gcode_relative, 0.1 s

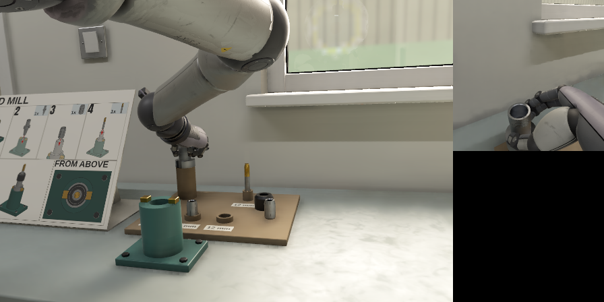R 701 -85 910, 63 44 -64, 57 -82 -1, 27, tips 13 19 105, 20 58 105, 5 59 105, -8 34 56. Base. Camera -113 -314 1051, 97 16 -17, 16 -99 -4

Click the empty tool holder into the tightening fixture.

G91 G1 X0.0 Y0.0 Z0.0 A0.0 B0.0 C0.0 S9.7
M100 (index) 0.1 -1.5 0.1
M100 (middle) 0.0 1.0 -0.2
